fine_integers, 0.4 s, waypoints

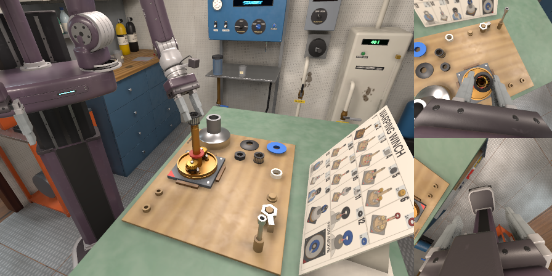R 343 -67 292, 0 0 -100, 0 -100 0, 94. L 327 389 228, 57 8 -82, 15 -99 1, 37. Base. Camera 910 112 548, -74 41 -53, 50 87 -3
34336,-6747,29220,31404,2,-27,9400,32654,38926,22772,-29492,-2318,-9284,3740,0,0,0

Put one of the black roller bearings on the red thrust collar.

34322,-6769,29220,31411,2,-17,9400,32664,39076,16498,-29481,-2322,-9273,2744,5,4,-3
